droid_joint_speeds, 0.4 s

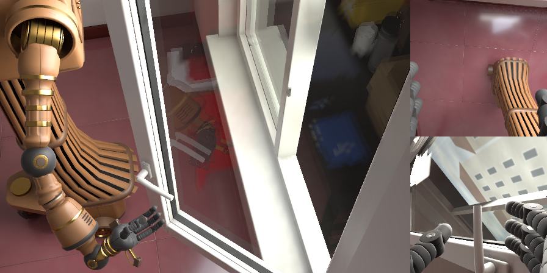R joints -26 52 42 -140 -100 64, 294 -712 1053, 79 10 61, 50 48 -72, 60, tips 0 -40 145, 23 38 147, 0 38 146, -23 38 146. L joints -11 140 121 -49 56 -67, 435 370 1225, 0 0 -100, 0 -100 0, 126, tips 0 76 145, 23 -74 147, 0 -74 147, -23 -74 147. Torso joints 854. Camera 371 -1436 2415, 8 58 -81, 98 -17 -3

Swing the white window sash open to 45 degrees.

[0.08, -0.03, -0.12, -0.05, -0.04, 0.06, 0.52, 0.000, 0.000, 0.000, 0.000, 0.000, 0.000, 0.000, 0.000, 0.000, 0.000, 0.000, 0.000, 0.00, 0.00, 0.00, 0.00, 0.00, 0.00, 0.00, 0.000, 0.000, 0.000, 0.000, 0.000, 0.000, 0.000, 0.000, 0.000, 0.000, 0.000, 0.000, 0.000]
